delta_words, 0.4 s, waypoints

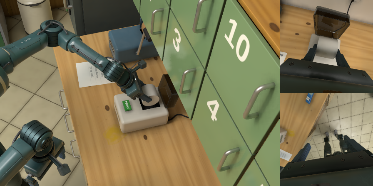R -219 1001 454, 0 100 0, -45 0 -89, 110. L 73 1165 872, 60 79 15, 25 -1 -97, 58. Camera 2199, 3 80 60, 100 -4 0

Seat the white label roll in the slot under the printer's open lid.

R right 0 L right 4 down 39 away 3 tipaway 0 close 5
